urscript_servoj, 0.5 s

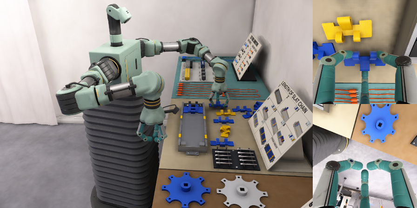R joints 122 79 -110 109 -123 122 -106, 388 -461 213, 0 0 -100, 6 -100 0, 12, tips 0 -14 132, 12 7 132, -12 7 133. L joints 87 42 -102 87 -119 90 -119, 546 270 31, 0 1 -100, -74 -67 -1, 59, tips 0 38 146, 34 -20 146, -30 -17 145. Torso joints 396. Base. Camera 698 -1261 807, -31 84 -45, 94 33 -4
servoj([2.1227, 1.3752, -1.9259, 1.9002, -2.1440, 2.1215, -1.8473]) # right
rq_move(234) # right
set_thumb([0.000, -0.014, 0.132]) # right
set_index([0.012, 0.007, 0.132]) # right
set_middle([-0.012, 0.007, 0.133]) # right
servoj([1.5140, 0.7321, -1.7889, 1.5169, -2.0718, 1.5626, -2.0752]) # left
rq_move(150) # left
set_thumb([0.000, 0.038, 0.146]) # left
set_index([0.034, -0.020, 0.146]) # left
set_middle([-0.030, -0.017, 0.145]) # left
set_torso([0.396])
set_base([0.000, 0.000, 0.0000])

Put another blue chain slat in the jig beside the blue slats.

set_thumb([0.000, -0.014, 0.133]) # right
set_index([0.012, 0.007, 0.133]) # right
servoj([1.5996, 0.7351, -1.7062, 1.6699, -2.1039, 1.7488, -1.4272]) # left
rq_move(177) # left
set_thumb([0.000, 0.025, 0.143]) # left
set_index([0.018, -0.009, 0.141]) # left
set_middle([-0.018, -0.012, 0.142]) # left
set_base([0.000, 0.000, 0.0001])
